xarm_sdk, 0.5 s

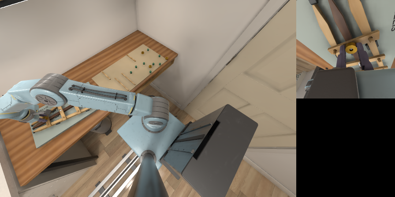R 554 480 933, 0 0 -100, 94 -33 0, 25. Base. Camera -17 140 1546, 30 -32 -90, -72 -69 0
arm.set_servo_cartesian([553.7, 480.4, 933.2, 179.8, -0.3, 70.8])
arm.set_gripper_position(297)
base.move(0.0, 0.0, 0.0)

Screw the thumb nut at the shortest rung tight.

arm.set_servo_cartesian([564.1, 489.0, 933.3, 180.2, -0.3, 7.8])
arm.set_gripper_position(4)
base.move(0.0, 0.1, 0.0)
